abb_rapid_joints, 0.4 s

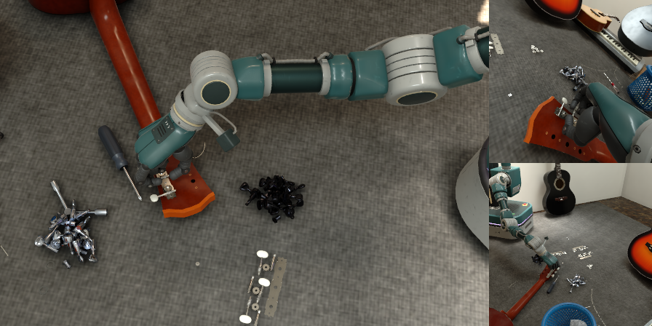R joints 28 30 18 55 36 -60 -20, 601 -486 62, 3 16 -99, 97 -22 0, 4, tips 17 33 107, 18 61 108, 6 43 74, -10 40 66, -21 39 59. Torso joints 9. Camera 823 -87 1004, -34 -33 -88, -80 60 8
MoveAbsJ [28.4,29.8,18.4,54.8,36.1,-60.1,-19.9], vmax, fine, tool0;
g_MoveTo 4.4;
Set_thumb [17.5,32.8,106.6];
Set_index [18.1,61.1,108.0];
Set_middle [6.2,43.2,74.0];
Set_ring [-9.9,40.2,65.9];
Set_little [-21.2,39.3,59.5];
Set_torso [8.6];

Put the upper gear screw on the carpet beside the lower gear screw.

MoveAbsJ [27.7,29.3,18.4,54.9,36.0,-59.3,-19.9], vmax, fine, tool0;
g_MoveTo 1.0;
Set_thumb [17.5,34.8,106.1];
Set_index [18.1,58.6,107.5];
Set_middle [6.1,43.4,74.2];
Set_ring [-10.0,39.5,65.8];
Set_little [-21.1,39.4,60.0];
